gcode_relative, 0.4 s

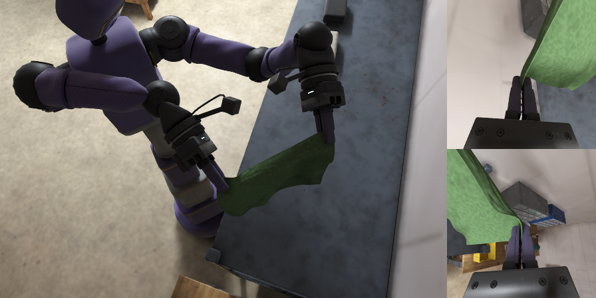R 475 109 1703, 90 17 -40, 44 -39 81, 2. L 481 313 1695, 87 -32 -38, -47 -27 -84, 2. Camera 644 88 2189, -42 10 -90, 43 90 -11

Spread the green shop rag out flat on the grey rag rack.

T1 G91 G1 X22.5 Y36.2 Z-23.1 A-5.2 B-5.3 C14.0 S0.0
T2 G91 G1 X20.3 Y43.2 Z-14.4 A8.0 B-3.5 C-0.2 S0.4
